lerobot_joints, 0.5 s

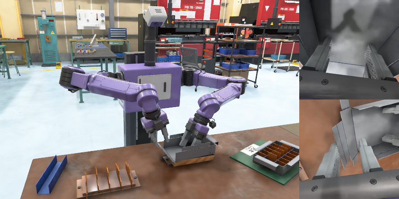R joints 115 44 67 102 -38 -81 73, 499 -120 104, 0 31 -95, -1 95 31, 38. L joints 90 34 88 98 -57 -77 -7, 498 6 48, 1 -43 -90, 100 1 0, 62. Torso joints 635. Base. Camera 1256 -462 560, -88 34 -32, 35 94 2
{"right_j1.pos": 115.4, "right_j2.pos": 44.5, "right_j3.pos": 67.2, "right_j4.pos": 102.0, "right_j5.pos": -38.4, "right_j6.pos": -81.1, "right_j7.pos": 72.5, "right_grip.pos": 40, "left_j1.pos": 89.8, "left_j2.pos": 34.0, "left_j3.pos": 87.7, "left_j4.pos": 97.9, "left_j5.pos": -57.0, "left_j6.pos": -76.7, "left_j7.pos": -7.0, "left_grip.pos": 66, "t1.pos": 634.9, "forward.pos": 0.0, "left.pos": 0.0, "turn_left.pos": 0.0}

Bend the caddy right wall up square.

{"right_j1.pos": 120.7, "right_j2.pos": 24.7, "right_j3.pos": 63.5, "right_j4.pos": 93.4, "right_j5.pos": -34.7, "right_j6.pos": -91.8, "right_j7.pos": 85.7, "right_grip.pos": 0, "left_j1.pos": 88.4, "left_j2.pos": 33.6, "left_j3.pos": 87.0, "left_j4.pos": 97.5, "left_j5.pos": -58.9, "left_j6.pos": -75.3, "left_j7.pos": -7.8, "left_grip.pos": 67, "t1.pos": 634.3, "forward.pos": 0.0, "left.pos": 0.0, "turn_left.pos": 0.0}
